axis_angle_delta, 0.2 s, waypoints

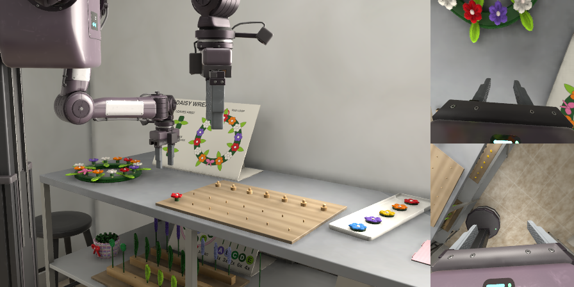R 393 -328 331, 0 0 -100, 0 -100 0, 110. L 287 439 68, 0 1 -100, 64 77 1, 50. Base. Camera 322 -1132 434, 9 98 -18, 100 -9 1

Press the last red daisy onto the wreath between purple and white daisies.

right position: 0.0 0.0 0.0; rotation: 0.47 -0.88 0.05 0.1
left position: 2.0 -5.1 0.0; rotation: -0.67 0.22 -0.71 0.7
base: 0.0 0.0 0.0
